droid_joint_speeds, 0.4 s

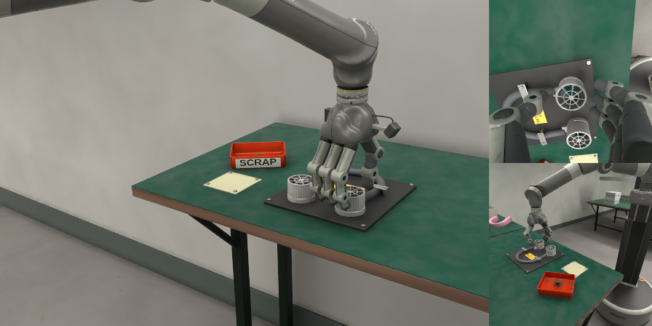R joints 39 78 -28 47 12 71 129, 534 -567 61, 0 0 -100, -86 52 0, 81, tips 0 -53 176, 30 50 178, 0 51 178, -30 50 178. Torso joints 869. Camera -487 -722 508, 88 32 -36, 33 -94 -5

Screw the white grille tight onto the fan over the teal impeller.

[-0.03, -0.18, -0.04, 0.11, -0.06, 0.11, -0.06, 0.47, 0.000, 0.000, 0.000, 0.000, 0.000, 0.000, 0.000, 0.000, 0.000, 0.000, 0.000, 0.000, 0.000]
